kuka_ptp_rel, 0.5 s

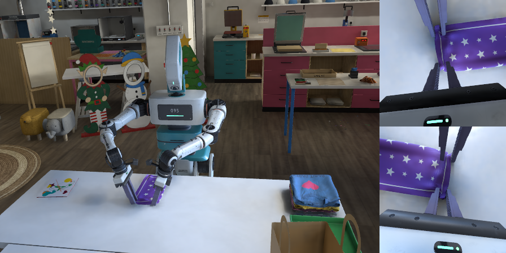R joints 83 22 -87 52 99 -81 -61, 598 -133 777, -5 26 -96, 100 1 -5, 21. L joints 82 1 -84 37 99 -77 -55, 598 -25 776, -4 -34 -94, -100 0 5, 20. Torso joints 256. Base. Camera 2031 429 1725, -92 -17 -35, -16 99 -4

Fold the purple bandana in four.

R: PTP_REL {A1 -0.05, A2 1.22, A3 -0.06, A4 2.69, A5 -0.34, A6 0.33, A7 1.94}
R: GRIP(11.7)
L: PTP_REL {A1 -0.07, A2 1.22, A3 -0.18, A4 3.04, A5 -0.35, A6 0.11, A7 1.93}
L: GRIP(12.2)
